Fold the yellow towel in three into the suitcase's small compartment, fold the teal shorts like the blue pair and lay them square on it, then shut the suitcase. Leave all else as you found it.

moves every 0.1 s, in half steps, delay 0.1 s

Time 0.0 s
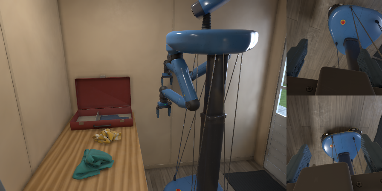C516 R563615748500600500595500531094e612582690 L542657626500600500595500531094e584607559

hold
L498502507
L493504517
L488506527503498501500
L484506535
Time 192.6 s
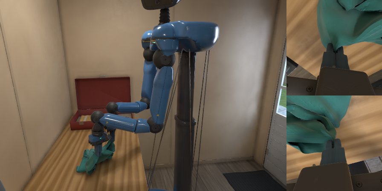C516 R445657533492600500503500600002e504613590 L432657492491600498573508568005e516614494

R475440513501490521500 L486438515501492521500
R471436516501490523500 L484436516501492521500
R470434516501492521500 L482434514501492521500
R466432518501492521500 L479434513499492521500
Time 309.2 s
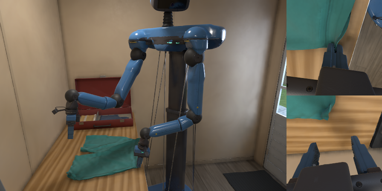C516 R395630494490598486532490406061e454598556 L489696513478597497597522506003e578615525

hold
R500502500 L500498500
R500508500e500508500 Le503508501
R500514500e500516500 Le504516501
R500518500e500520500 Le506520500
R500520500e500522500 Le506522500
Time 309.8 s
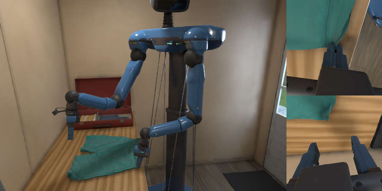C516 R395633494490598486532490406061e454600556 L489696513478597497597522506003e579618525

R500526500e500528500 L500498500e506528500
R500530500e500532500 Le506532500
R500534500e500536500 Le506534500
R500536500e500538500 Le506536500
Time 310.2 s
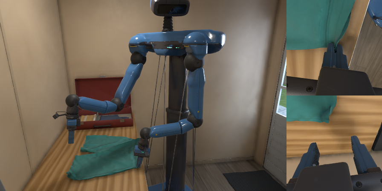C516 R395639494490598486532490406061e454607556 L489696513478597497597522506003e580625525

R500538500e500540500 Le504538501
R500540500e500540500 Le504540501
R502540499e500540500 Le503540501
R503540501e501540502 Le502540499
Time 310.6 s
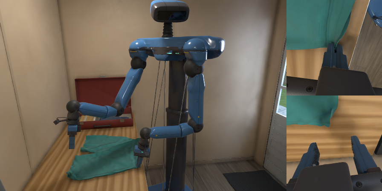C516 R395648494490598486532490406061e454616556 L489696513478597497597522506003e581634525

R501540502e501540502 Le500540500
R500540500e500540500 Le500540500
R500538500e500540500 Le498540501
R500536500e499540498 Le497540499
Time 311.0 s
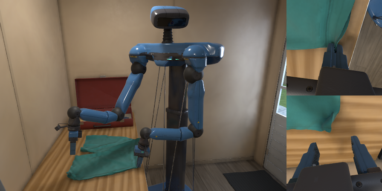C516 R395657494490599486532490406061e454625556 L489696513478597497597523506003e582643525

R500532500e499536498 Le496538499
R500528500e499532498 L500500500e496532499
R500524500e500526500 Le496526499
R500520500e500520500 L500502500e496520499
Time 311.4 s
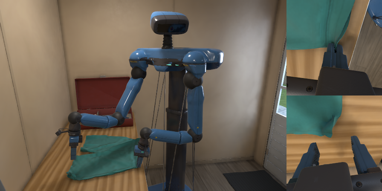C516 R395664494490598486532490406061e454633556 L489696513478597497597522506003e581650525

R500516500e500516500 Le497516499
R500510500e500512500
R500506500
hold
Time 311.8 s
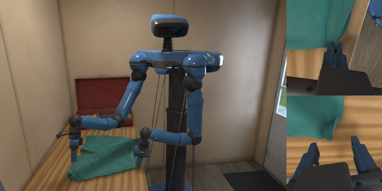C516 R395667494490598486532490406061e454635556 L489696513478597497597522506003e580653525

hold
hold
R493508498500504500500
R484518495500508500500
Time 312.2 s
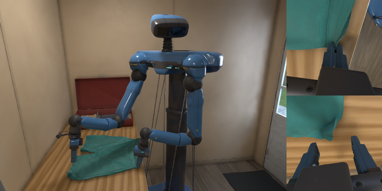C516 R394668494489599486530490405061e454635556 L489696513478597497597522506003e580653525

R477526493501512502500
R472530492499514503500
R470530491499514503500
R470530491501514502500
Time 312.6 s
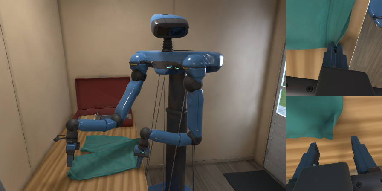C516 R388675492487598487521490403061e451633555 L489696513478597497597522506003e580653525

R474526492500512500500
R481518494498510501500
R489510497
hold
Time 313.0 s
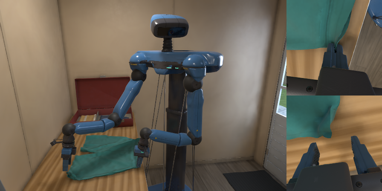C516 R384679491486598488514490401061e449630553 L489696513478597497597522506003e580653525

hold
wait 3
R502500499
hold
hold
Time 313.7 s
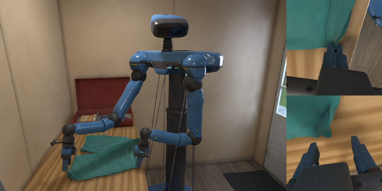C516 R384679490486598488514490402061e449630553 L489696513478597497597522506003e580653525

hold
R503508501503504497500
R508520504504508494500
R510530505506510492500
R510538505507512489500
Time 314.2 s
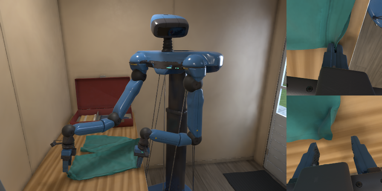C516 R385682491488599491510492401061e448629552 L489696513478597497597522506003e580653525

R508540504506512492500
R506542504504508494500
R503540503503506495500
R503532501503504497500
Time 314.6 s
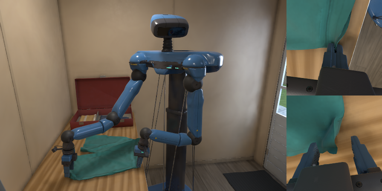C516 R386692492494600496502496400061e446627550 L489696513478597497597522506003e580653525

R501518502
R500504500
hold
hold
R500500500499502498460
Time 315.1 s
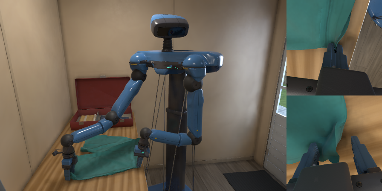C516 R386695492495600497501497400061e446626550 L489696513478597497597522506003e580653525

R500500500499502498460
R500500500500500500460
hold
R500498500500500500460
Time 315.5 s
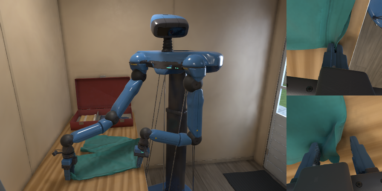C516 R386695492495600497500497400042e446626549 L489696513478597497597522506003e580653525

R501498502500500500460
R501500502500500500490
R500500500500500500493
R499500498500500500495
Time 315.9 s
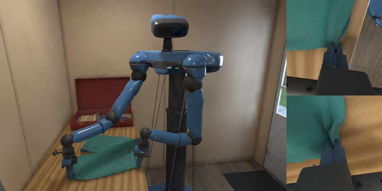C516 R386695492495600497500497400005e446626550 L489696513478597497597522506003e580653525

hold
hold
hold
hold
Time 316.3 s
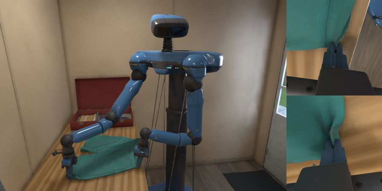C516 R386695492495600497500497400003e446626549 L489696513478597497597522506003e580653525

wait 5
R499488504498500501500 L501494502499506503500
R501474508496498501500 L501486502496512506500
R500462513494498502500 L501476504492518509500
R500450519494498502500 L502472506490524509500
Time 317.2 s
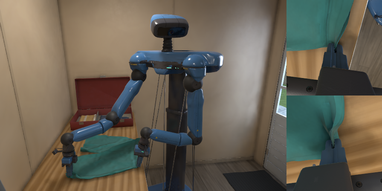C516 R386691493495600495501495400003e447629552 L489694514475597496597525499003e582652525

R499446523492496502500 L500470506490528509500
R498448526492496502500 L501470508491530511500
R497450528492498502500 L501472510489530512500
R497452530492498502500 L499474509487528511500
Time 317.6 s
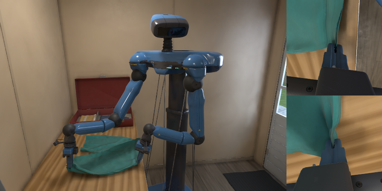C516 R386680499493599489503489401003e450634558 L489687515466594496592532476003e587652525

R499456536493498504500 L499478511486528509500
R498456539491500505500 L500478513487528511500
R499460540491500505500 L501478515487528511500
R499464540493498504500 L501480515486526509500
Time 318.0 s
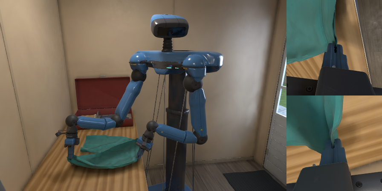C516 R385670507489598482504482402003e452638564 L489682518457590494581535454003e591651525

R499472534494498502500 L500486513489520506500
R499482523496500501500 L499492509493514504500
R497490511 L499496504497508503500
hold
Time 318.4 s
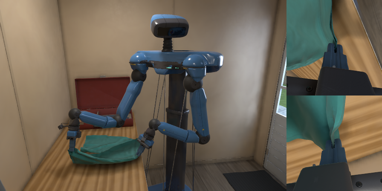C516 R385664513488597478505479402003e453639568 L489679520453588494572535440003e593651524

R500500500
hold
hold
hold
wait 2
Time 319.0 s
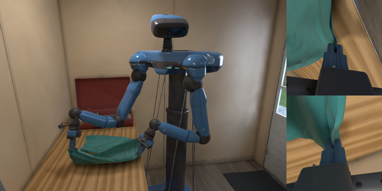C516 R385664513488597479505479402003e453639568 L489679520452588494572535440003e594651524

hold
B499499500
B495495500
B489490500
B483484500
B479479500
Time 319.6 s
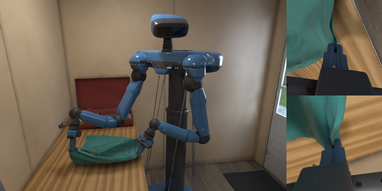C516 R385665517488597479505480402003e452639574 L489680524452588494572535440003e593651530

B474475500
L501498504 B470472500
B468469500
B466467500
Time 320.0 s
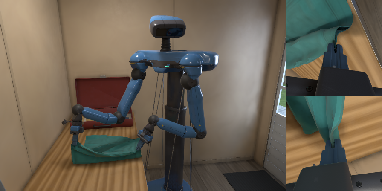C516 R384664535488597479505479402003e451639591 L488679541452588494572535440003e592651548

B464466500
B464466500
B465466500
B466467499
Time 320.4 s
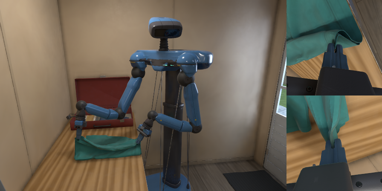C516 R383664557488597479505479402003e450639614 L487679564452588494572535440003e591651570

B467469499
B470472500
B474475500
B478479500
